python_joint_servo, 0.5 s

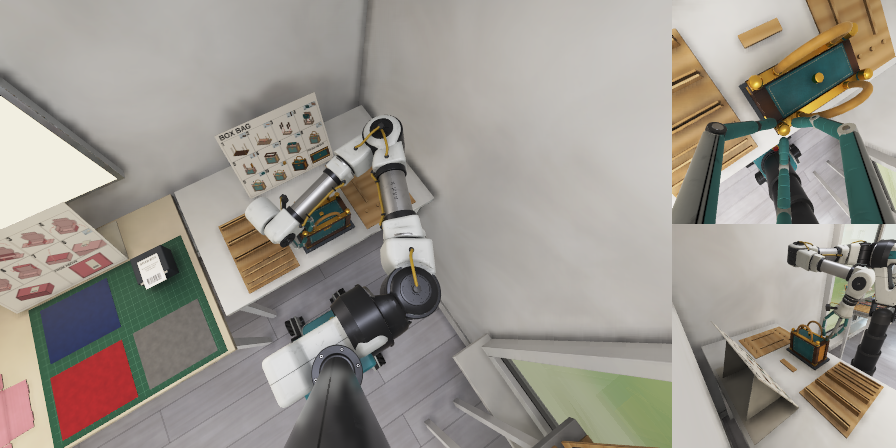R joints 92 30 -107 134 83 -95 -107, 382 -106 149, 0 -31 -95, -86 -49 16, 26, tips 0 -19 199, 17 10 199, -17 10 200. Torso joints 434. Base. Camera 31 -34 1127, 31 -18 -93, -50 -87 0
arm.servo_j([1.605, 0.531, -1.875, 2.337, 1.457, -1.656, -1.867])
arm.gripper.move(0.026)
arm.move_thumb(0.000, -0.019, 0.199)
arm.move_index(0.017, 0.010, 0.199)
arm.move_middle(-0.017, 0.010, 0.200)
torso.move(0.434)
base.move(0.000, 0.000, 0.000)

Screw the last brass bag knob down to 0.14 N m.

arm.servo_j([1.625, 0.530, -1.894, 2.339, 1.462, -1.632, -2.905])
arm.move_thumb(0.000, -0.020, 0.199)
arm.move_middle(-0.016, 0.009, 0.200)
